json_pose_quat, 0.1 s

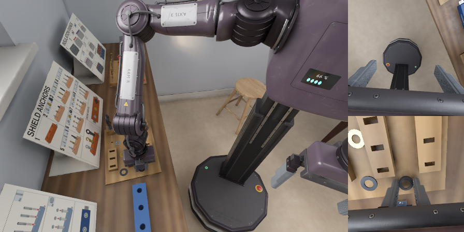R 320 -449 28, 0 0 -100, -58 82 0, 26. L 375 -19 385, 0 0 -100, 0 -100 0, 110. Base. Camera 593 -226 730, -63 -22 -75, -39 92 5
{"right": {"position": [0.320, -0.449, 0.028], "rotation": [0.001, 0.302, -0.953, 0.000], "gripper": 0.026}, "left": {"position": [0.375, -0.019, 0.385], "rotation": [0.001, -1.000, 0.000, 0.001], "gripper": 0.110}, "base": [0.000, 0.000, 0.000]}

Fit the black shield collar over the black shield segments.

{"right": {"position": [0.316, -0.452, 0.048], "gripper": 0.000}}
